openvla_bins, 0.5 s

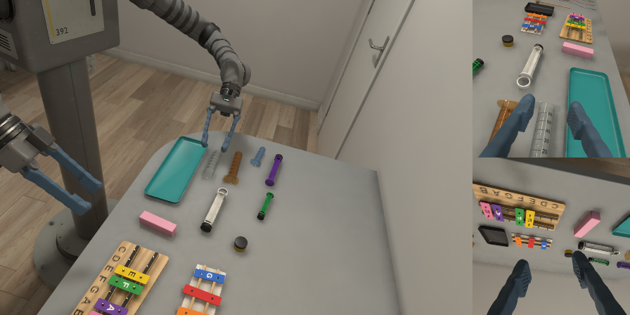R -301 76 640, 60 68 43, -8 -48 87, 57. L -65 -40 955, -25 92 -29, -97 -25 5, 45. Camera 688, 17 -75 -64

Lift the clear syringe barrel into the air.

180 120 163 128 78 128 86 126 137 129 127 129 131 92
